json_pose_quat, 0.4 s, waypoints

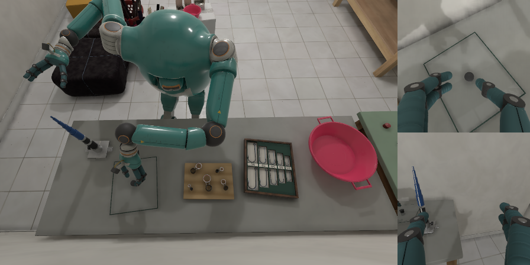R 266 -501 985, 99 -6 -14, -4 -99 12, 126, tips 0 -75 146, 12 74 147, -12 74 147. L 584 -70 823, 47 -7 -88, -33 -94 -10, 42, tips 0 30 145, 12 -29 146, -12 -29 146. Base. Camera 691 232 1567, -43 -8 -90, -15 99 -1
{"right": {"position": [0.266, -0.501, 0.985], "rotation": [0.058, 0.756, 0.022, 0.652], "gripper": 0.126, "thumb": [0.000, -0.075, 0.146], "index": [0.012, 0.074, 0.147], "middle": [-0.012, 0.074, 0.147]}, "left": {"position": [0.584, -0.070, 0.823], "rotation": [0.009, -0.953, 0.176, -0.246], "gripper": 0.042, "thumb": [0.000, 0.030, 0.145], "index": [0.012, -0.029, 0.146], "middle": [-0.012, -0.029, 0.146]}, "base": [0.000, 0.000, 0.000]}

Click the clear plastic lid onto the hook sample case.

{"left": {"position": [0.583, -0.069, 0.809], "rotation": [0.004, -0.953, 0.174, -0.247], "thumb": [0.000, 0.030, 0.146]}}
